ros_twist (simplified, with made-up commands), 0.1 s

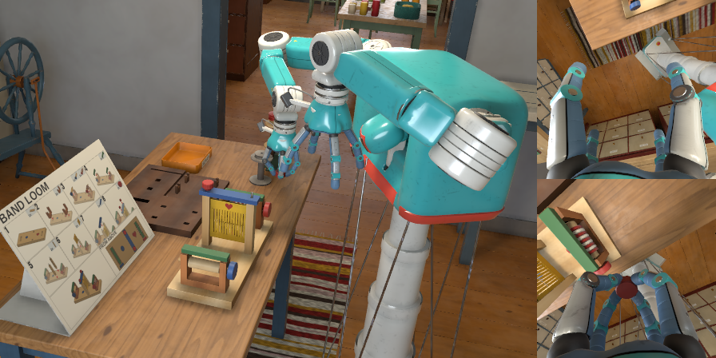R 295 -210 174, 1 -1 -100, -97 23 -1, 20, tips 0 -16 121, 17 0 121, 0 17 121, -16 0 121. L 348 269 433, 0 0 -100, 0 -100 0, 126, tips 0 73 123, 73 0 123, 0 -73 123, -73 0 123. Base. Camera 695 1226 915, -22 -86 -46, -97 22 6

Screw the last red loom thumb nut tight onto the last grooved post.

right_twist: {linear: {x: 0.089, y: 0.154, z: 0.082}, angular: {x: -0.01, y: 0.04, z: 1.27}}
right_gripper: {position: 0.005}
right_thumb: {thumb_x: 0.000, thumb_y: 0.000, thumb_z: 0.000}
right_index: {index_x: 0.000, index_y: 0.000, index_z: 0.000}
right_middle: {middle_x: 0.000, middle_y: 0.000, middle_z: 0.000}
right_ring: {ring_x: 0.000, ring_y: 0.000, ring_z: 0.000}
left_twist: {linear: {x: 0.000, y: 0.000, z: 0.000}, angular: {x: 0.00, y: 0.00, z: 0.00}}
left_gripper: {position: 0.126}
left_thumb: {thumb_x: 0.000, thumb_y: 0.000, thumb_z: 0.000}
left_index: {index_x: 0.000, index_y: 0.000, index_z: 0.000}
left_middle: {middle_x: 0.000, middle_y: 0.000, middle_z: 0.000}
left_ring: {ring_x: 0.000, ring_y: 0.000, ring_z: 0.000}
cmd_vel: {linear: {x: 0.000, y: 0.000}, angular: {z: 0.00}}
